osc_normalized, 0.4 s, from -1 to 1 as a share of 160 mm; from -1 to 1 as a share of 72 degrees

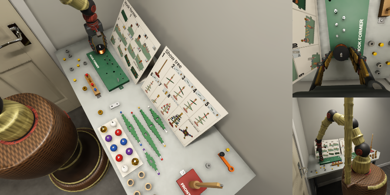R 612 220 60, -1 0 -100, -99 17 1, 63. Base. Camera 289 -555 877, 32 33 -89, 73 -68 1

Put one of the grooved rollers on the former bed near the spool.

[-0.002, -0.002, 0.096, 0.000, 0.000, 0.000, 0.05, 0.000, 0.000, 0.000]
